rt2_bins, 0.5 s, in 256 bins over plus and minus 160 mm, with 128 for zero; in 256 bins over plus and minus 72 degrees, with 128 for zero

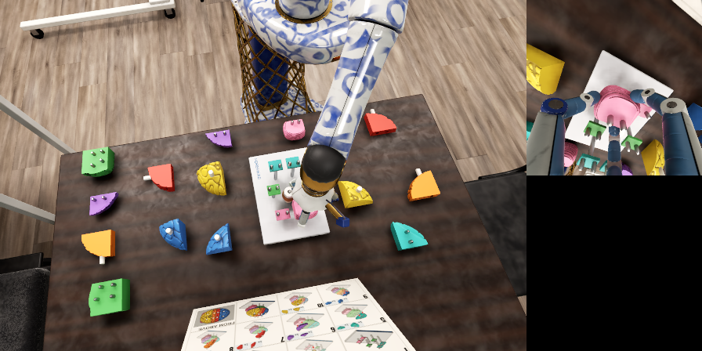R 560 -243 836, 2 -2 -100, -29 -96 1, 50, tips 0 -31 146, 30 17 146, -28 17 146. Base. Camera 718 -415 1566, -36 14 -92, 43 90 -3

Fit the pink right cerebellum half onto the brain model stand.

0 128 128 126 128 128 128 192 128 119 131 140 135 134 116 135 133 128 128 128
